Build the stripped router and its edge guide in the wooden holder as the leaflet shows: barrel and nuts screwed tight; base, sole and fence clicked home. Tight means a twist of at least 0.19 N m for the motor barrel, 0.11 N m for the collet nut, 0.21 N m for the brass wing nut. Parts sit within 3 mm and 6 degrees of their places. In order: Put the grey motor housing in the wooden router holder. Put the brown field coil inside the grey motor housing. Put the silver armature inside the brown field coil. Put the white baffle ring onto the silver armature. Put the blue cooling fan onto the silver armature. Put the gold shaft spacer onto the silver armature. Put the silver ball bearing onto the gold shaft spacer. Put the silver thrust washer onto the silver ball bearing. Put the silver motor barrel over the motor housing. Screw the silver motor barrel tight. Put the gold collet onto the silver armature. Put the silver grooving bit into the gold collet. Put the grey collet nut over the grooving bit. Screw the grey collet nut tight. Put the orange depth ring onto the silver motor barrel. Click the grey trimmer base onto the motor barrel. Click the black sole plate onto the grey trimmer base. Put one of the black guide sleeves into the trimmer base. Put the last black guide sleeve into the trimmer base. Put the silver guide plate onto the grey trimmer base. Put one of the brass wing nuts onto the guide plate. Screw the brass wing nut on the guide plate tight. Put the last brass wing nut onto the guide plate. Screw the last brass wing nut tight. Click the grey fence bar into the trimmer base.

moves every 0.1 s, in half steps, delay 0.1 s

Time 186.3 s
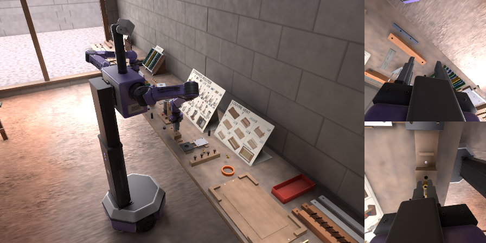C532 R486767648501600501424501435012e511659588 L390726787500600500414500551052e318659745

R483424622500446486500
R480426628502442486500
R474426629500442486500
R469426627500442486500
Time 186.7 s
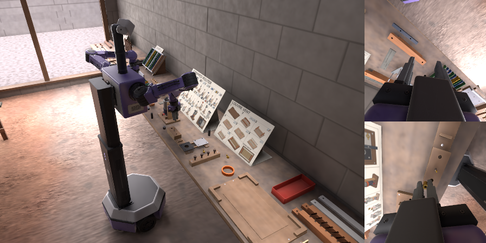C532 R484754666508600501445506417012e509650603 L390726788500600500414500551052e318659745

R465430626498444486500
R461432627498444486500
R458436629496444484500
R451440628496442484500
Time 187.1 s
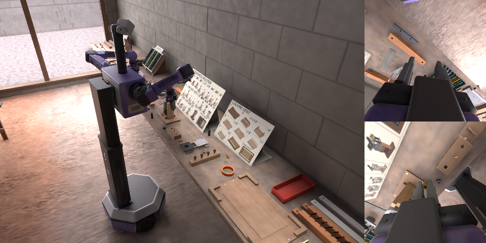C532 R480744683514599504470508405012e503644620 L390726788500600500414500551052e318659745

R447446629494442483500
R443448627494442483500
R443452625494444483500
R448460616494448485500
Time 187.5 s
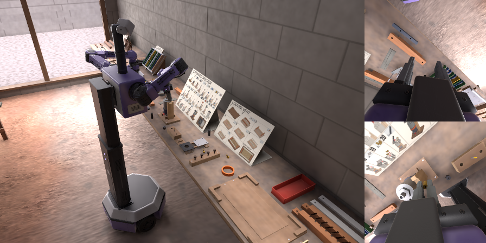C532 R472734706522597506505505400012e493641636 L390726788500600500414500551052e318659745

R460486588494462489500
R474510556497476492500
R488520528
R497516510500494498500
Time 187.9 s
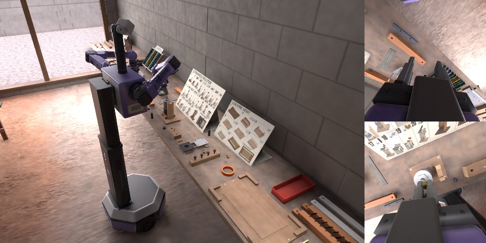C532 R465730722527596508528500404012e482643648 L390726788500600500414500551052e318659745

hold
hold
hold
hold
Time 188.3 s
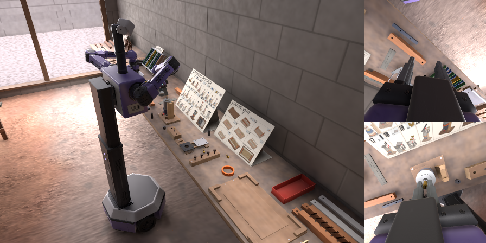C532 R464732723528596509531500405012e481644649 L390726788500600500414500551052e318659745

R500504500
R500508500
R500510500
R500510498
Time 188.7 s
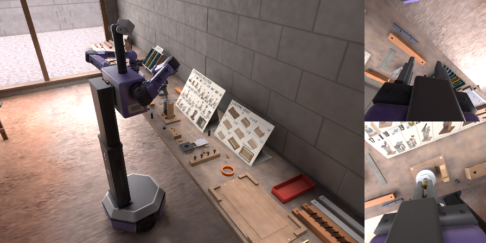C532 R464733723528596509531500405012e481644650 L390726788500600500414500551052e318659745

R500508498
hold
R498504498
R496502499500500502500
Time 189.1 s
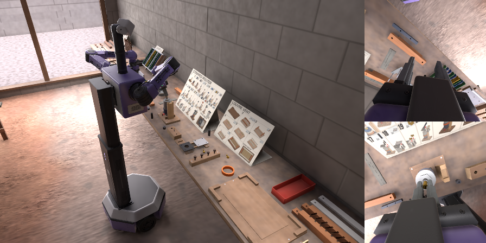C532 R464734723528596509531500405012e481645650 L390726788500600500414500551052e318659745

R498502498496500515500
R500500500490500532500
R504502501486500544500
R506502501485500549500
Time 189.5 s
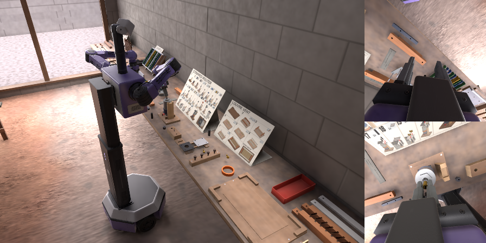C532 R464734723519598506531500405012e483646649 L390726788500600500414500551052e318659745

R506504501489500536500
R504504499
R500504500
hold
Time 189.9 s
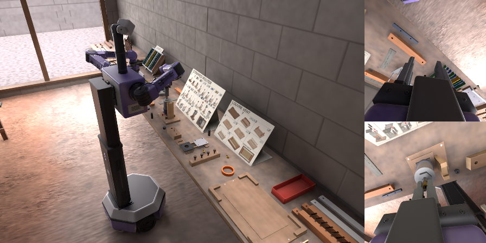C532 R465735723501600500531500405012e488653647 L390726788500600500414500551052e318659745

hold
hold
R502504500
R500506500
R500510500
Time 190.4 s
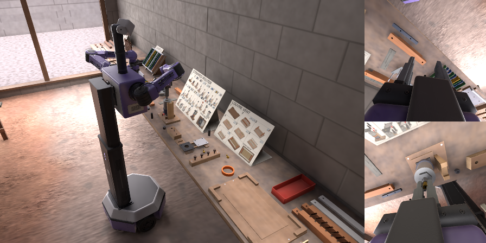C532 R465735723500600500531500405012e489653647 L390726788500600500414500551052e318659745

R500510500
R502508500
hold
hold
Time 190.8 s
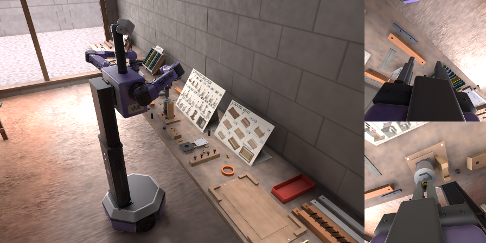C532 R465737723500600500531500405012e489654648 L390726788500600500414500551052e318659745

hold
R500500500500500500518
hold
hold
hold
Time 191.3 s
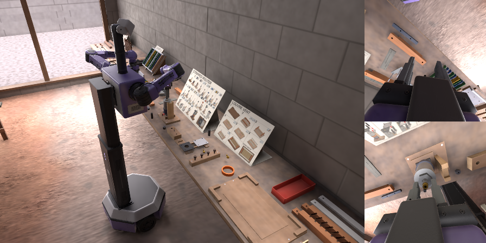C532 R465737723500600500531500405030e489654648 L390726788500600500414500551052e318659745

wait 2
R499482496
R503464490
R513458462
R526466430
R536488398
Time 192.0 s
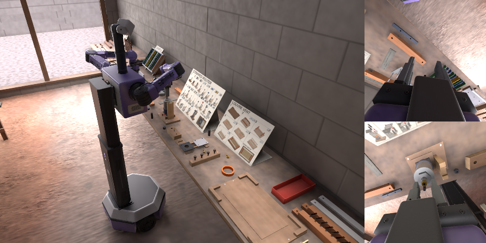C532 R465734723500600500531500405030e490652646 L390726788500600500414500551052e318659745

R542508379
R542528371
R540544369
R535556374
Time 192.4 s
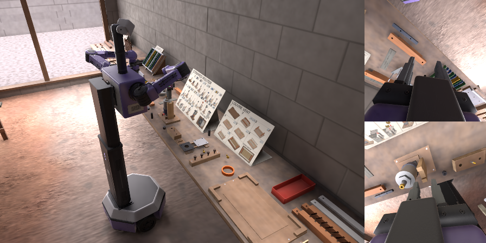C532 R471732708501600501531500405030e499647631 L390726788500600500414500551052e318659745

R531564376
R527568377
R525570377
R523568376
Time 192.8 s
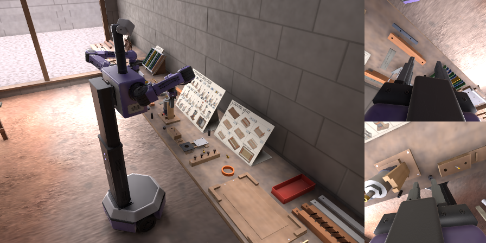C532 R477742686500600501531500405030e506649617 L390726788500600500414500551052e318659745

R521566374
R517562378
R514558387
R510554414
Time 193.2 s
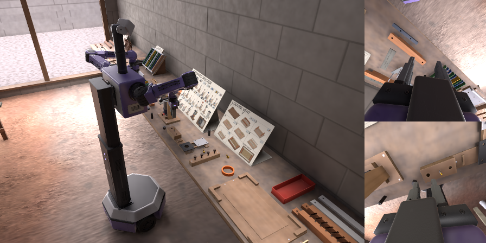C532 R480751669500600500531500405030e510652602 L390726788500600500414500551052e318659745

R506548443
R502534471
hold
hold
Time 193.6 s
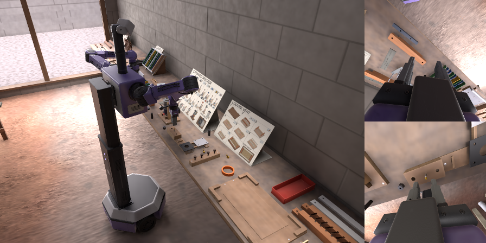C532 R482760655500600501531500405030e511654595 L390726787500600500414500551052e318659745

hold
hold
R500514500500500500492
R502532500
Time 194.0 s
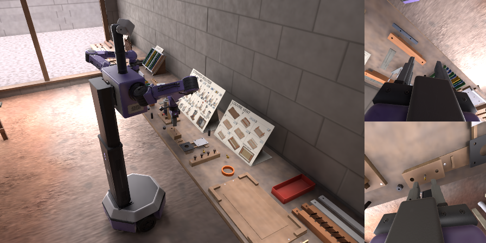C532 R482761654500600500531500405030e511655595 L390726788500600500414500551052e318659745

R502552500
R502564500
R500562500
R500552500
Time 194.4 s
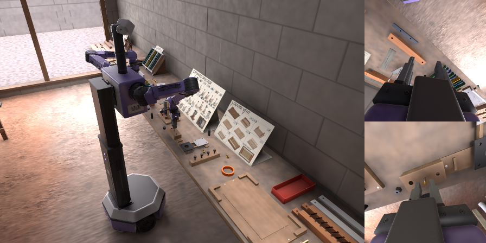C532 R482768655500600500531500405022e512659598 L390726788500600500414500551052e318659745

R500534500
R500518500
hold
hold
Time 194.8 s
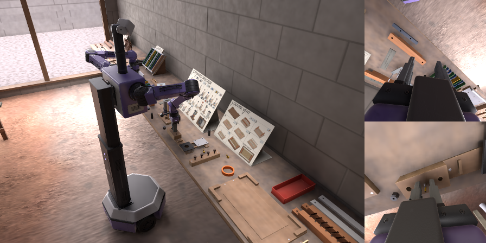C532 R482774655500600500531500405022e513663601 L390726788500600500414500551052e318659745

hold
R500500500500500500478
hold
hold
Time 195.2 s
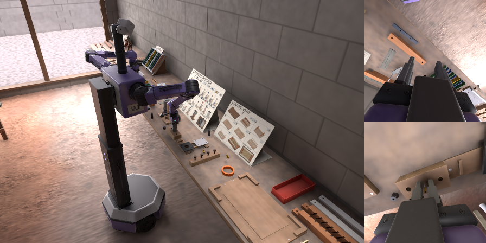C532 R482775655500600500531500405005e513663601 L390726788500600500414500551052e318659745

hold
hold
hold
R500478502
R499454508
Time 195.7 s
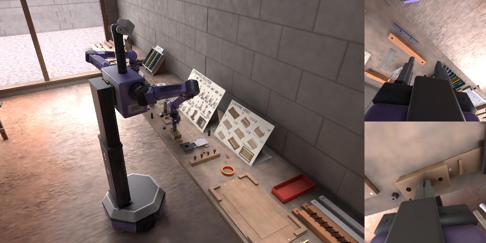C532 R482775655500600500531500405004e513663601 L390726788500600500414500551052e318659745

R496428531501498496500
R490414558503496494500
R485410591507494489500
R481412610508492485500
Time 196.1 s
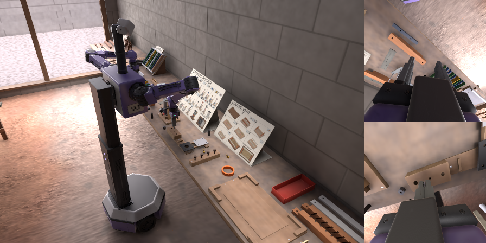C532 R482766658502600501532500405004e511657601 L390726787500600501414500551052e318659745

R478414620508490483500
R475414623510490482500
R471414623508490485500
R467414624508492485500
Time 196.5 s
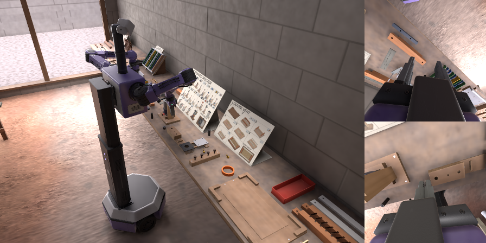C532 R479752676510599505536501407004e507650613 L390726788500600500414500551052e318659745

R463416624508490483500
R461418625510490482500
R457422625510490482500
R455426623508492483500
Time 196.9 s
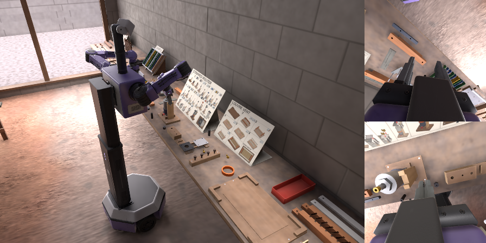C532 R473737698520597510542501409004e500644627 L390726788500600500414500551052e318659745

R452430622508492483500
R454440616508492483500
R462468590506492487500
R476496560505494491500
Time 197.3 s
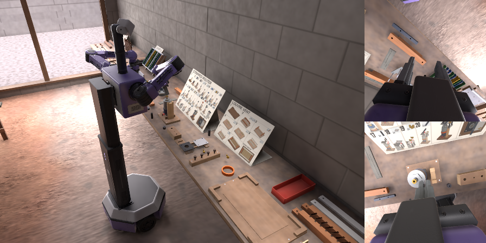C532 R466727717529595514545500411004e488641640 L390726788500600500414500551052e318659745

R488512530
hold
hold
hold
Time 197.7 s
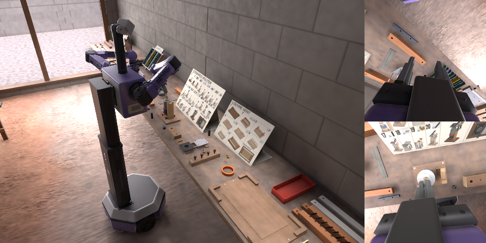C532 R464728723531594516547500412004e483642646 L390726788500600500414500551052e318659745

hold
R500504500
R500510498
R500512498
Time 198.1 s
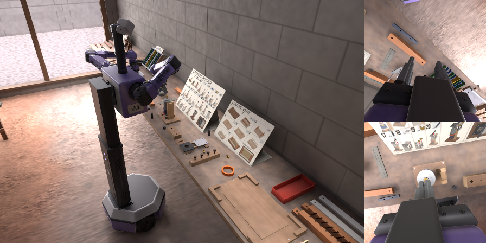C532 R464728723531594516547500412004e483642646 L390726788500600500414500551052e318659745

R500512498
hold
hold
R498502498
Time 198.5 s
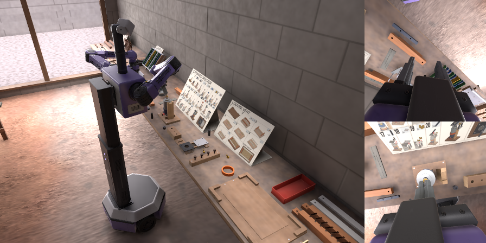C532 R464730723531594516547500412004e483643647 L390726788500600500414500551052e318659745

R496500499498500502500
R500500498492500517500
R504500501483500535500
R510500503474500548500
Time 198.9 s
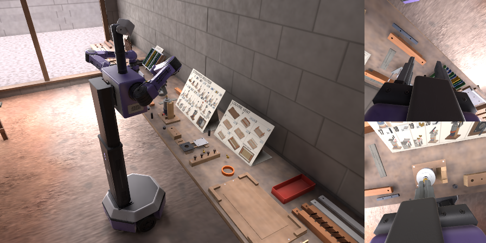C532 R463730723529594515547500412004e484643647 L390726788500600500414500551052e318659745

R511502505471500553500
R509502505480500541500
R505504503
hold
